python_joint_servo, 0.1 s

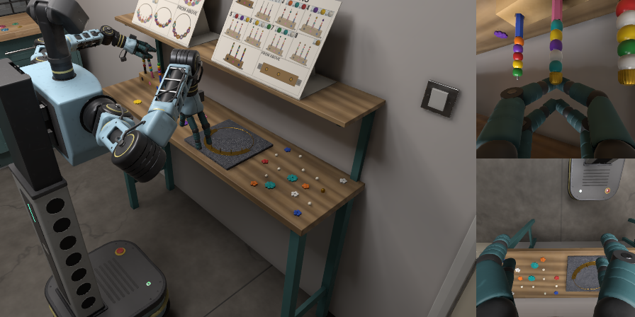R joints 64 111 -27 136 125 -108 -54, 251 -352 1071, 0 1 -100, 0 100 1, 112, tips 19 -66 131, 19 66 131, -19 66 131, -19 -66 131. L joints 79 74 -83 63 -36 44 23, 638 480 976, 78 -43 -46, 49 87 0, 0, tips 18 4 129, 19 -3 127, -19 -4 131, -19 6 131. Torso joints 633. Base. Camera -329 -1190 1706, 55 60 -58, 74 -67 1
right.servo_j([1.117, 1.934, -0.478, 2.365, 2.185, -1.890, -0.946])
right.gripper.move(0.112)
right.move_thumb(0.019, -0.066, 0.131)
right.move_index(0.019, 0.066, 0.131)
right.move_middle(-0.019, 0.066, 0.131)
right.move_ring(-0.019, -0.066, 0.131)
left.servo_j([1.378, 1.284, -1.452, 1.093, -0.626, 0.774, 0.405])
left.gripper.move(0.000)
left.move_thumb(0.018, 0.004, 0.129)
left.move_index(0.019, -0.003, 0.127)
left.move_middle(-0.019, -0.004, 0.131)
left.move_ring(-0.019, 0.006, 0.131)
torso.move(0.633)
base.move(0.000, 0.000, 0.000)

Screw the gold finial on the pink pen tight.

right.servo_j([1.116, 1.930, -0.468, 2.366, 2.190, -1.896, -0.939])
left.servo_j([1.412, 1.205, -1.478, 0.906, -0.549, 0.972, 0.256])
left.move_thumb(0.019, -0.014, 0.117)
left.move_index(0.019, 0.020, 0.111)
left.move_middle(-0.019, 0.031, 0.106)
left.move_ring(-0.019, -0.028, 0.107)
torso.move(0.632)
